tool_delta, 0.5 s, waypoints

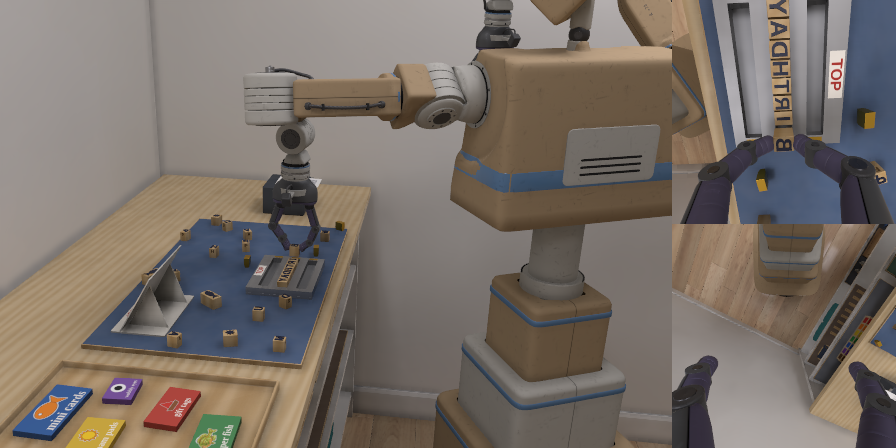R 367 278 1664, 0 100 0, -95 0 -30, 126, tips 0 -74 146, 0 74 147. L -74 565 1400, -1 100 0, -99 -1 14, 15, tips 0 16 146, 0 -16 146. Base. Camera 629, 1 35 94, 100 -2 0

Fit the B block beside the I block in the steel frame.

R500500500500500500500 L500501511500500500485t500492497i500512496 B500500500
